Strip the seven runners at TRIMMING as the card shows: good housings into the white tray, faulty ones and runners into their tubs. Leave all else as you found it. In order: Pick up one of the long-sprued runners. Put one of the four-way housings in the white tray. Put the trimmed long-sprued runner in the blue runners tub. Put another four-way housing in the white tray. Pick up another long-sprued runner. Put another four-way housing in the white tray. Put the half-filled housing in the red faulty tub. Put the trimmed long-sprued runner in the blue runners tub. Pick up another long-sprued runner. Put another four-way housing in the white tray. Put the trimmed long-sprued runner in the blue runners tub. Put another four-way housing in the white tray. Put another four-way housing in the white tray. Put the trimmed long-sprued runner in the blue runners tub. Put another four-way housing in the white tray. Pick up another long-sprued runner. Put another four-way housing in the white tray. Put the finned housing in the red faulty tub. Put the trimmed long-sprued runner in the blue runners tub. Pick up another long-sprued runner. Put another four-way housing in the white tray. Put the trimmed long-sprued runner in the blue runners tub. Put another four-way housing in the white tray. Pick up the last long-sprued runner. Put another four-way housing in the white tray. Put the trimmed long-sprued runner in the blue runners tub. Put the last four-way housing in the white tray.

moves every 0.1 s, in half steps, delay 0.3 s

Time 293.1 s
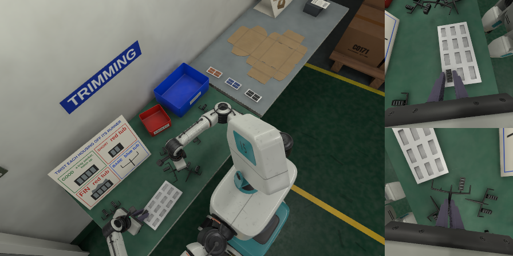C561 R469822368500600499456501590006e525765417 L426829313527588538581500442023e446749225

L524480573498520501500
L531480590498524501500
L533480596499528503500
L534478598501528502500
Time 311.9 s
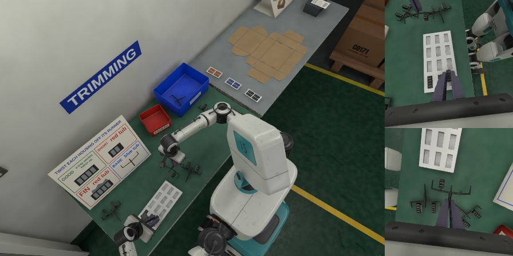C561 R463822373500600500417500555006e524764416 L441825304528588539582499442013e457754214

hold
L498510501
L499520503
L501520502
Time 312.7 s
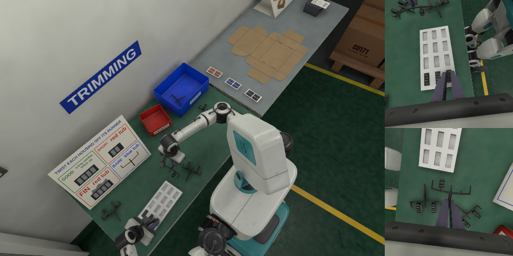C561 R463822374500600500417500555006e524764416 L441829302527588538581500442013e459754212

L500502500499500498510
hold
L500502500500500500500
hold
L499490503
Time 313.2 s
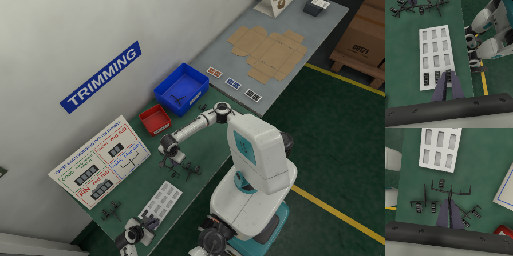C561 R463822374500600500417500555006e524764416 L441829302528588538581500442013e458754213

L501470506
L507462521
L516472546500498500500
L523480570
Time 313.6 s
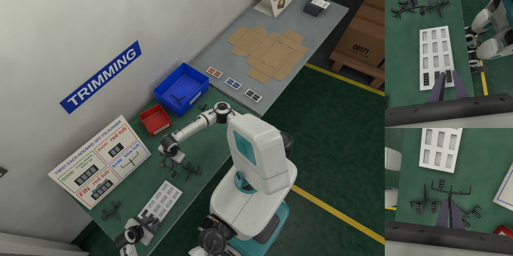C561 R463822374500600500417500555006e524764416 L441828303527588538581500442023e458754213

L525480587
Re501500502 L527480595502498499500e440472565
L531480597
L530478595
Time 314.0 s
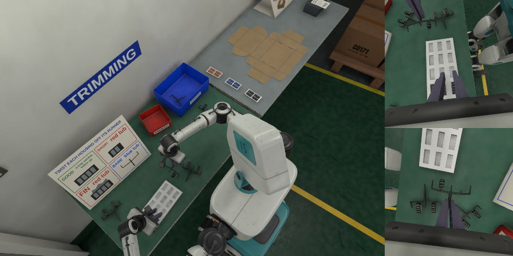C561 R463822374500600500417500555006e524764416 L444822312527588538582500443023e453752217

L530480595502498499500
L530484595
L532486592503498501500e466472587
L531494577e476474577
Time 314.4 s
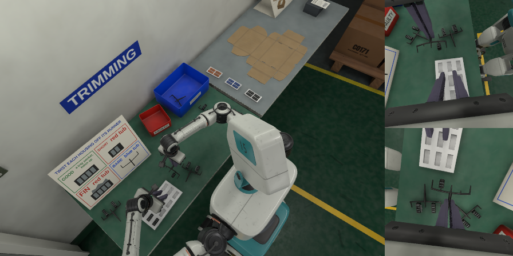C561 R463822374500600500417500555006e524764416 L451817333527588538582499443023e440746233

L526502554
L517504532
hold
L501500502
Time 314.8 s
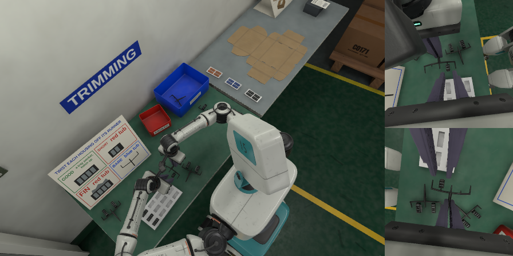C561 R463822374500600500417500555006e524764416 L458815354527588539583500444023e432740253

hold
hold
L503512505499498498500
L508524510
L509524511
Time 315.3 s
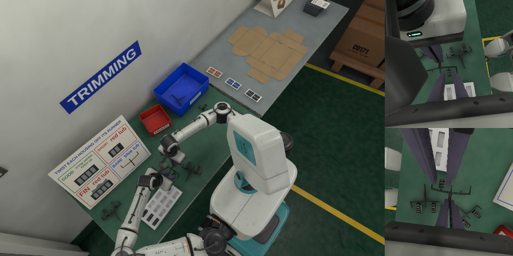C561 R463822373500600500417500555006e524764416 L460815356527588540583500444023e431739257

L507518508
hold
L501502502
hold
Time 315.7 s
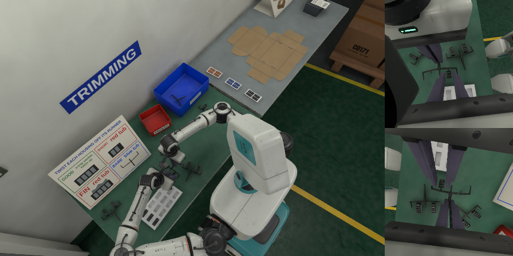C561 R463822374500600500417500555006e524764416 L461819358527588539584499445023e431741260

hold
L500500500500500500477
hold
hold
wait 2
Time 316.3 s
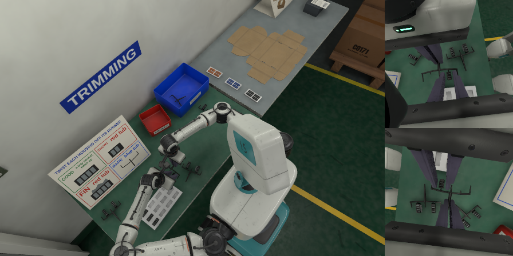C561 R463822374500600500417500555006e524764416 L462820359527588540584499445023e430741261

hold
L499500498499500498500
L499502498491500489500
L498502501486500478500
L499500503483500473500
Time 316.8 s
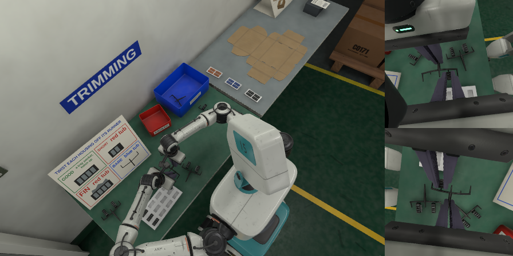C561 R463822374500600500417500555006e524764416 L462820359527588540583499445013e430741261

L500500500483500473500
L500500500483500473500
R502498504 L499498498485500476500
R511490524501502502500 L488494491
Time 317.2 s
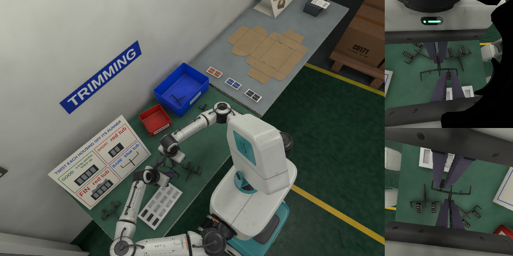C561 R463822374500600500417500555006e524764416 L461820359541586530582479446013e430743265

R521480550501508502500 L476488486
R521470575501518502500e541480546 L474486510504498507500
R519464592504528503500 L475488541507496512500e500482525
R518460602504532503500 L473488572510494518500
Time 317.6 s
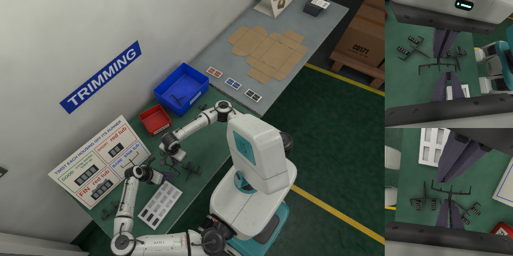C561 R465820377499600500417499556006e525763418 L460820357553582523578464448013e429746270

R516460603505532504500 L468486591514492522500
R516460603505532504500 L467484598515492524500
R516458603505532504500 L466482599515490524500
R516460603505532504500 L464482600517490523500e511480560
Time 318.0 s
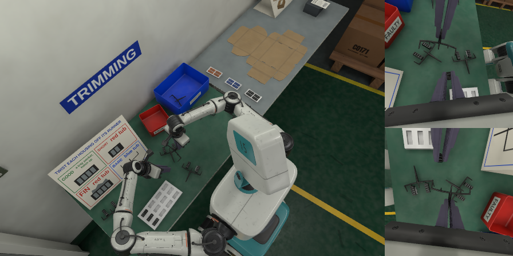C561 R469812398497600503431496572006e535759428 L454817368543585529583475449013e429743274

R516462603506532506500 L462482601517492523500
R517468605504532507500 L464482600515492524500
R516476608504534507500 L465482602517490523500
R517486609504534507500 L465484602518490524500
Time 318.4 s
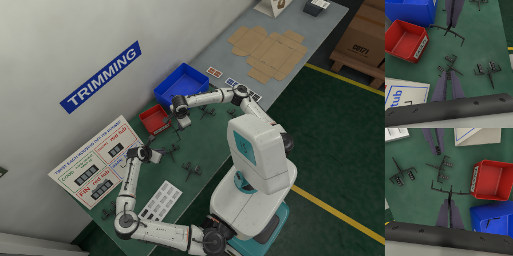C561 R472803420495600507451492587006e545755435 L446813390527587541588495453013e431740287

R517496609505534509500e536492515 L464488600518492524500e527492565
R518500611505534509500 L462492601518492524500e531498568
R518500611503534510500 L462498601517490523500e536506569
R517500609503534510500 L468516595515492519500
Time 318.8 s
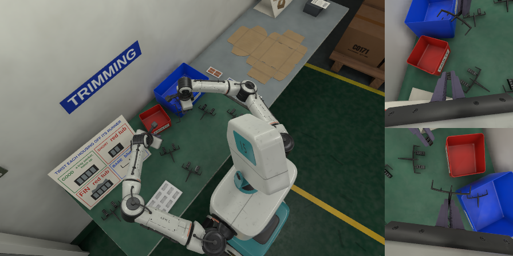C561 R476799444491599511475488596006e553752439 L439809412509585552590516459013e435738301

R517500609503534510500 L472534586513494516500
R515500610503532510500 L479558569510496510500
R514502609503532510500 L487576551
R515506601503532510500 L493570536
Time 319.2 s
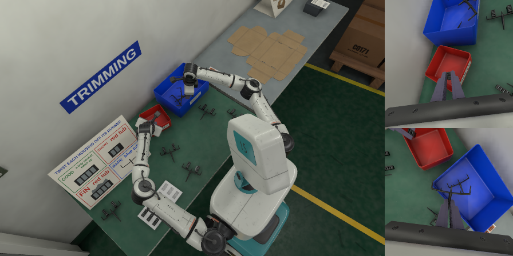C561 R480799469488598515502485599006e559751441 L432811433494579561588533466013e443741317

R512514587503528510500 L495550523
R507542558503518505500 L497526511
R501574527502508504500 L499510503
R498596508
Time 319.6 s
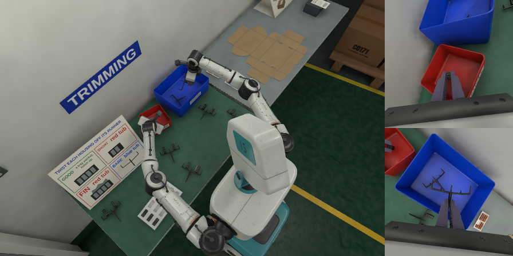C561 R484800492485597519527486595006e557751440 L429825444491577564588536468013e451755329

R499600503e507544501
R500582500e506530499
R499556498
R499528498
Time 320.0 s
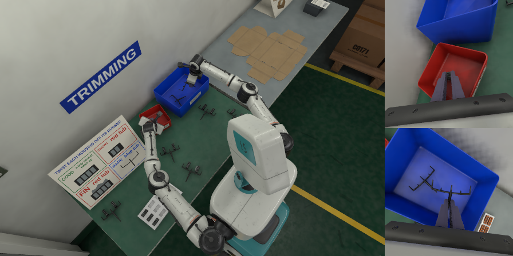C561 R485817497484597520533486593006e555757440 L429827445491576564588537469013e454759331

R499510498
hold
hold
R500500500500500500540 L500500500500500500510
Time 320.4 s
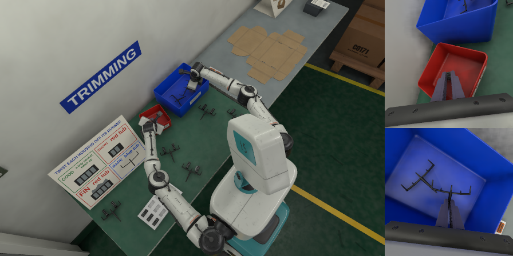C561 R485828497484597520533486593006e556762439 L429827445491577564588537469013e454759331

R500500500500500500540
R500500500500500500540
R500500500500500500540
R500500500500500500540
R500500500500500500532
hold
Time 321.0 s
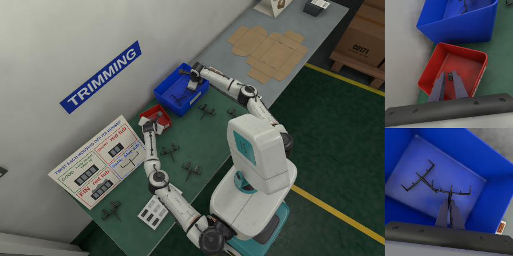C561 R485828497484597520533486593018e556762439 L429827445491576564588537469023e454759331

hold
R500494500 L499496498
R500472500 L500476488498500501500
R500442500 L503450473
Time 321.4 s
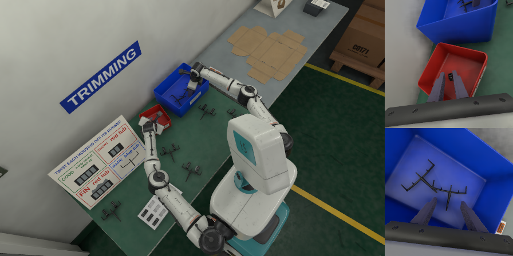C561 R485828497484597520533486593072e556762439 L429827445491576564588537469023e454759331

R500414500 L507430455496504497500e457428451
R498402496 L508428436494508497500
R496410484499504498500 L513450415490512494500
R492430465497508499500 L520478400484518493500
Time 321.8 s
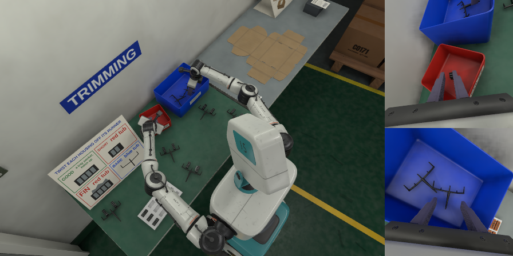C561 R485821497484597520533486593072e556760440 L429821442490577563587537469023e450753327

R484460438495512498500 L521494393484522491500
R481488417493518499500 L520500391484522491500e465486421
R477502401491522500500 L514502389485522490500e471490422
R476504394488524500500e497504499 L507502389486520492500
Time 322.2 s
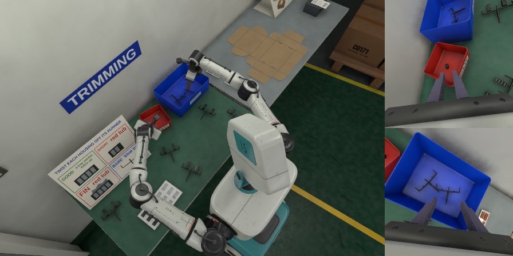C561 R484802494485597520536486592072e556751440 L432811424498581558585532459023e439740312

R474504391488524500500 L498504389489518492500
R474504391490524499500 L491504388491516491500
R474506391490524499500 L489506389491516491500
R474504391490524499500 L489506389491516491500
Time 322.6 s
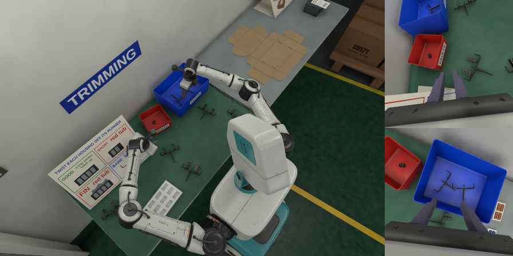C561 R479801473488598517550492586072e557753440 L434810400511586549579522443023e432738293

R477508392490524499500 L488506388491514491500
R475512393489524497500 L486504389491514491500e504504425
R474524395491522496500 L487504390492516493500
R476536399492522498500e462518477 L490504391492516490500
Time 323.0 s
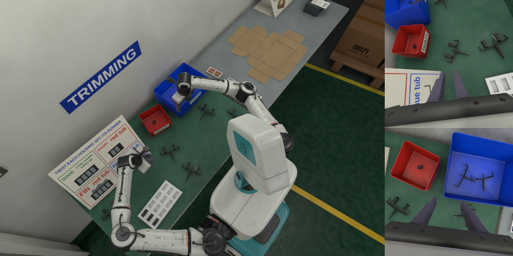C561 R473801449491599513565496576072e552755438 L432811376520588542573515434023e429740274

R477542401492522498500e464518476 L495506391492516490500
R477542401492522498500 L498506396492516490500
R477542401492522498500 L497506417493514492500
R477540401494522497500 L498504442494510494500
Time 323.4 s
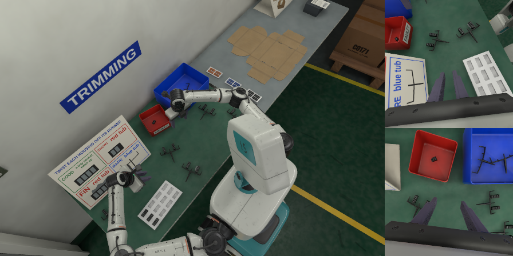C561 R468807426495600508577499564072e543758434 L429812352529589535567507426023e431742257

R478542402494522497500 L501502470495506496500
R478540410495522498500
R483532427495516498500 L500500500
R488522449496510497500 L500500500500500500500
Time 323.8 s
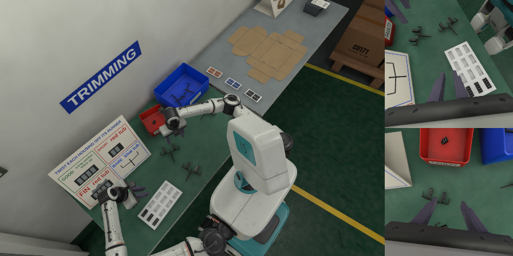C561 R463816404498600503587500549072e533764426 L429813334537588528559501420023e434745246

R494512473497506499500 L500500500
hold
hold
hold
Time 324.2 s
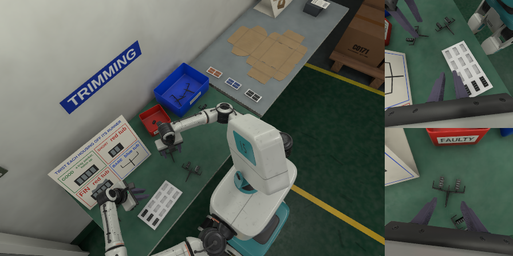C561 R459823388500600500593499538072e526769418 L429813333538588527558500419023e434745246

R498522501
R498544501
R498546501
R497532499
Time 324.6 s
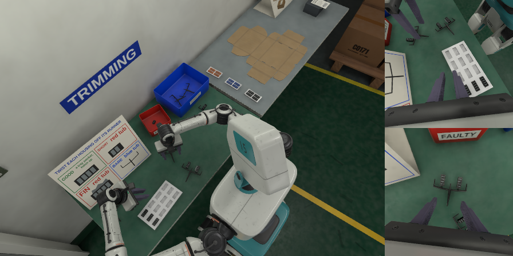C561 R459823387500600500593500537072e526769417 L429813333538588527558500419023e434745246

R499518498
R500506500
hold
hold
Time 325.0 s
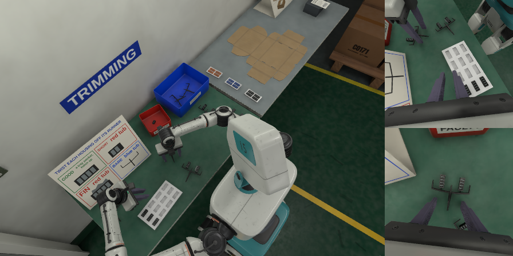C561 R458832387500600499593500537072e527773417 L429813333538588527559500419023e434745246

R500498500501500502460
R500498500501500502460
R500500500500500500460
hold
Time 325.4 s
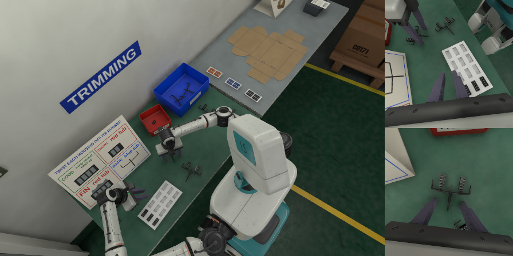C561 R458833387500600500593500537072e527774417 L429813333538588527558500419023e434745246

R500500500500500500460
R500500500500500500462
hold
hold
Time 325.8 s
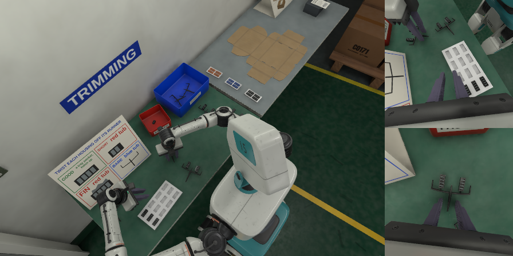C561 R458833387500600500593500537038e527774417 L429813333538588527558500419023e434745246

hold
hold
R500496500500498500500e498492501
R502476499500496500500e498480505
R501458497500492500500
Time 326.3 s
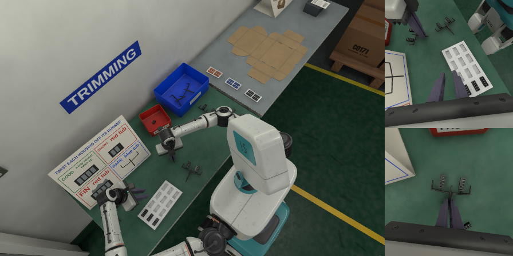C561 R458833387500600500593500537006e527774417 L429813333538588527558500419023e434745246

R504462491500478500500
R509474484500462500500
R512486480500452500500
R511492478501446497500
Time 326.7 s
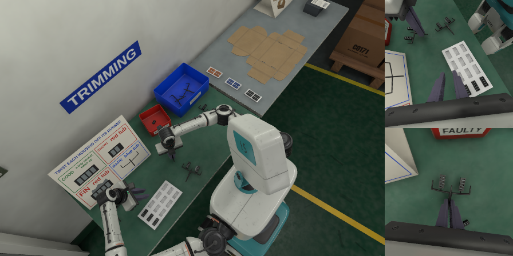C561 R458829387499600500592501539006e526770417 L429813333538588527559500419023e434745246

R513496474501438497500
R516496471500430500500 L502500504
R518496470500426500500 L520500516500504500500
R516496471500426500500 L542502534500510500500
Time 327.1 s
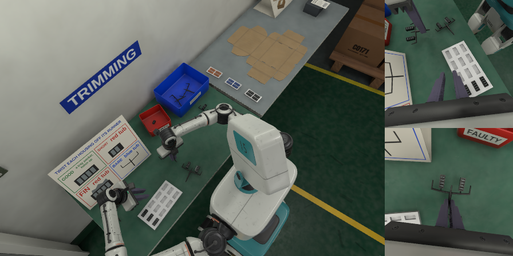C561 R460824382500600500573500569006e526768417 L429813333538588527558500419023e434745246

R516496471499426498500e497488499 L560502551500514500500e488492541
R516496471499426498500e496486500 L572502561500516500500e484486554
R516496471500428500500 L578502562500514500500
R514494472500432500500 L578504558500512500500
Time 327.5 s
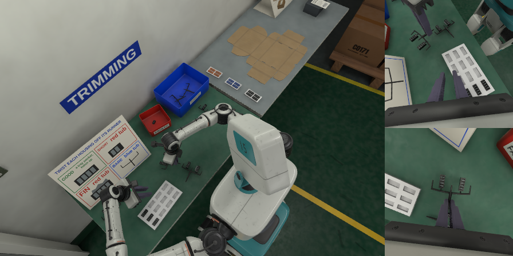C561 R464823376500600500526500597006e525768417 L434813337539588526556500417023e433745249

R512496477500446500500 L563506543502508499500
R509498484500464500500 L544508526
R504500491500482500500 L522504511
L506502503
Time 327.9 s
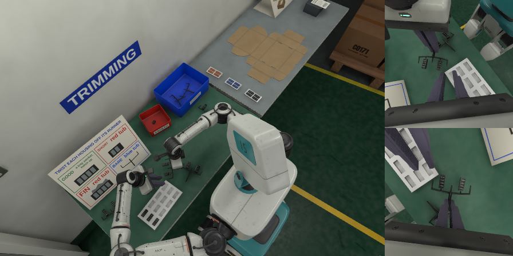C561 R467822370500600500471500596006e524765417 L450814350541589521546499411023e430742262

hold
hold
L506512503
L510524506
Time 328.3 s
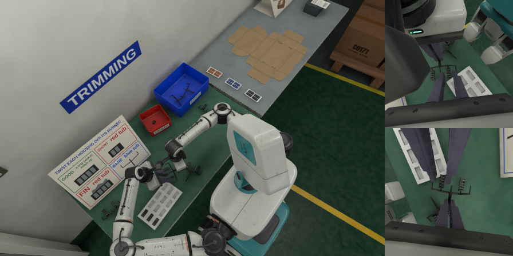C561 R469822367500600501455500589006e524765416 L456815353542588521545500411023e430743265

L512524505502500499500
L510518506
R500500500500498500500
hold
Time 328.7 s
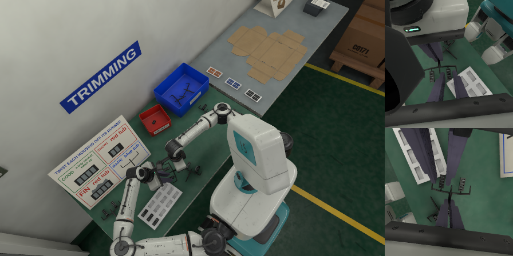C561 R468822367500600500455500590006e524765416 L457818354542588521545500411023e429744266

hold
L500500500500502500477
hold
L500500500500500500500
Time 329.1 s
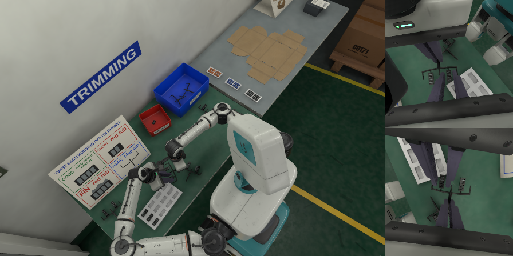C561 R468822367500600500455500589006e524765416 L459820355543588522545500411023e429745266

hold
hold
hold
L498500501497500499500
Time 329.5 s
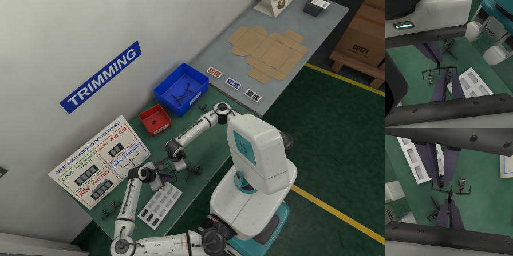C561 R468822367500600500455500589006e524765416 L459820355543588522545500410013e429745267

L498500501488500495500e498494526
L498502501478500489500
L501502502472500486500
R500500500 L501500502469500485500
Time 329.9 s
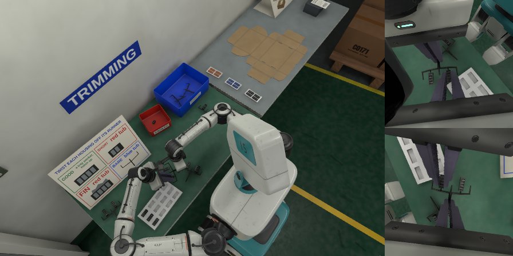C561 R468822367500600500455500589006e524765416 L459820355543588520544498410013e429745267

L500500500472500486500
L496500497475500488500
L475498480486496496500e502492508
L453496460500490504500
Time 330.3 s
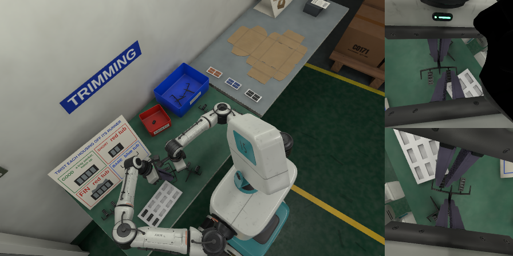C561 R468822367500600500455500589006e524765416 L458820355552586504543478413013e429745279

L446502443509480513500
L450512434515472519500
L453514432518468520500
L455516431519466517500
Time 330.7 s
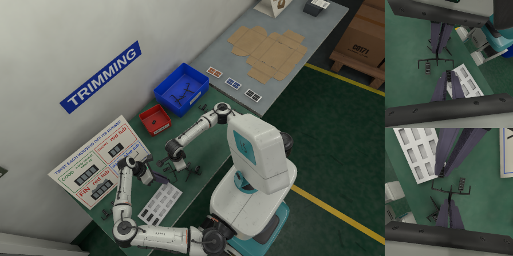C561 R468822367500600500455500589006e524765416 L452820349554584499548469418013e429745281

L456516433519466514500
L458514436518470513500
L465510449515476510500
L476508465510484506500
